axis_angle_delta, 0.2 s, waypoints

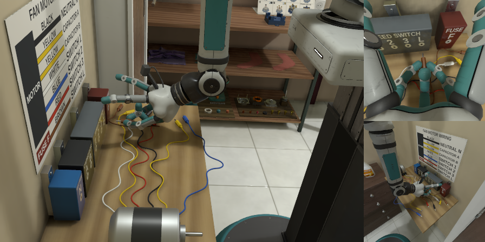R 594 57 57, 83 -8 -56, -51 -54 -67, 86, tips 0 -119 127, 112 -36 129, 7 11 146, 13 -17 93, -12 -5 146. Base. Camera 492 847 556, -4 -85 -53, -100 1 7

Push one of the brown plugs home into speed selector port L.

position: 0.0 0.0 0.0; gripper: 8.3; thumb: 0.0 0.0 0.0; index: 0.0 0.0 0.0; middle: -0.3 -0.3 -0.2; ring: 0.0 0.0 0.1; little: 0.4 0.4 -0.3
